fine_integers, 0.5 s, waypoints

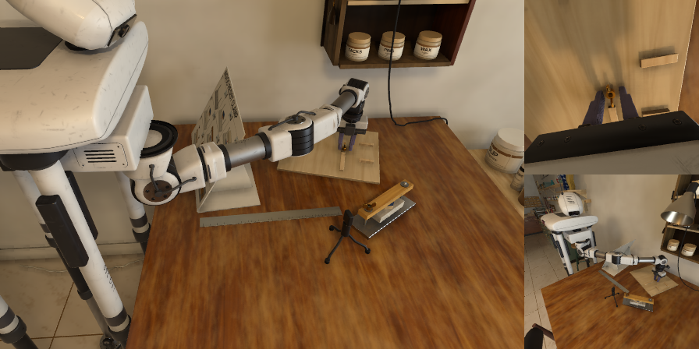R 803 419 824, -1 2 -100, 98 -21 -1, 27. Base. Camera 444 -659 1616, 4 76 -65, 100 -5 0
80286,41882,82422,-24288,-19647,-67,2675,0,0,0

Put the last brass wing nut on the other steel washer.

80268,41942,82227,-24371,-19697,79,0,-20,13,0
